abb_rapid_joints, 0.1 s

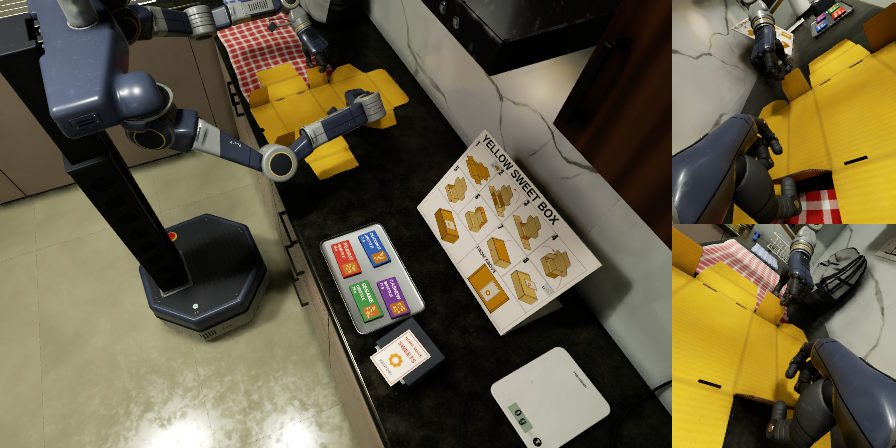R joints 21 63 -44 39 87 -77 -75, 643 -117 64, 6 23 -97, 24 94 24, 17, tips 17 24 107, 17 70 107, 6 43 74, -10 40 66, -21 39 60. L joints 24 65 -52 38 94 -76 -77, 641 131 60, 5 -23 -97, -24 94 -24, 18, tips 17 -24 107, 17 -70 108, 6 -43 75, -10 -41 66, -21 -39 60. Torso joints 598. Base. Camera 129 -1045 1067, 24 48 -84, 90 -44 0
T_ROB_R: MoveAbsJ [20.9,62.9,-44.5,39.3,87.3,-76.5,-75.3], vmax, fine, tool0;
T_ROB_R: g_MoveTo 17.5;
T_ROB_R: Set_thumb [17.0,24.0,106.5];
T_ROB_R: Set_index [17.2,69.7,107.2];
T_ROB_R: Set_middle [6.0,43.2,74.2];
T_ROB_R: Set_ring [-9.5,40.3,66.3];
T_ROB_R: Set_little [-21.4,39.4,59.7];
T_ROB_L: MoveAbsJ [23.8,64.5,-51.6,38.3,94.1,-75.6,-77.1], vmax, fine, tool0;
T_ROB_L: g_MoveTo 17.7;
T_ROB_L: Set_thumb [16.7,-23.8,106.8];
T_ROB_L: Set_index [16.9,-69.8,107.6];
T_ROB_L: Set_middle [6.1,-43.2,74.7];
T_ROB_L: Set_ring [-9.8,-40.6,66.3];
T_ROB_L: Set_little [-21.5,-39.2,59.8];
Set_torso [598.2];
Set_base [0.0,0.0,0.0];

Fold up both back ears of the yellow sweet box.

T_ROB_R: MoveAbsJ [19.2,60.4,-44.5,42.8,85.4,-71.6,-70.5], vmax, fine, tool0;
T_ROB_R: g_MoveTo 18.8;
T_ROB_R: Set_thumb [18.1,22.5,108.2];
T_ROB_R: Set_index [17.1,69.1,107.4];
T_ROB_R: Set_middle [6.0,43.3,73.7];
T_ROB_R: Set_ring [-9.5,40.3,66.2];
T_ROB_R: Set_little [-21.3,39.5,59.7];
T_ROB_L: MoveAbsJ [23.0,62.4,-51.3,41.9,92.7,-71.2,-72.5], vmax, fine, tool0;
T_ROB_L: g_MoveTo 17.5;
T_ROB_L: Set_thumb [16.7,-24.6,107.2];
T_ROB_L: Set_index [16.7,-69.2,107.6];
T_ROB_L: Set_middle [6.0,-43.7,74.7];
T_ROB_L: Set_ring [-9.8,-40.1,65.9];
T_ROB_L: Set_little [-20.9,-39.0,60.1];
Set_base [-0.1,-0.1,0.0];
